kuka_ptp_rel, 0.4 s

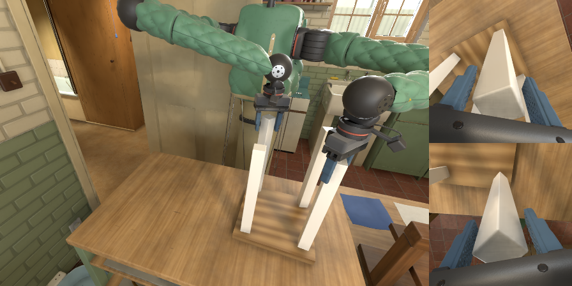R joints 103 13 -105 117 -84 74 78, 542 155 351, 0 0 -100, 42 -91 0, 60. L joints 88 63 -90 111 88 -88 -77, 723 372 352, 0 0 -100, 83 -57 0, 60. Torso joints 930. Camera 1242 252 700, -78 -34 -53, -41 91 3

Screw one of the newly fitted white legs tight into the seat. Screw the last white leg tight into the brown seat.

R: PTP_REL {A1 -1.21, A2 0.37, A3 1.21, A4 0.03, A5 -0.57, A6 1.17, A7 -46.50}
L: PTP_REL {A1 0.76, A2 0.08, A3 -0.81, A4 0.02, A5 0.21, A6 0.34, A7 46.06}
SET_torso({t1 -1.6})
